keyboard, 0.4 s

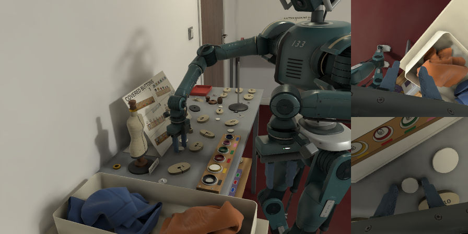R -28 646 1133, 0 100 0, 61 0 79, 46. L 220 448 586, 1 100 0, -100 1 -7, 38. Base. Camera 661, -3 40 91, 100 8 0

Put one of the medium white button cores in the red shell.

R> x46
